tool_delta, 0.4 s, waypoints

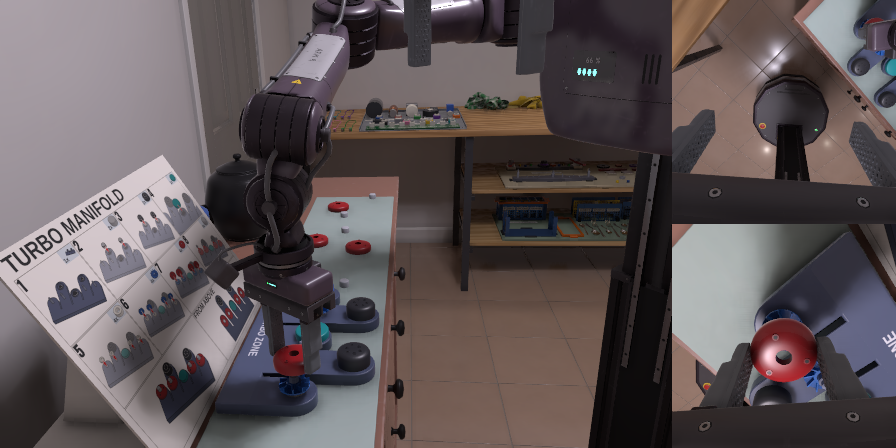R -72 399 603, 1 100 0, -75 0 66, 52. L 107 39 478, 0 100 0, -56 0 83, 110. Camera 475, -2 35 93, 100 5 0

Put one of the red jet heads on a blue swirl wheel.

R503499512500502500495 L500501500
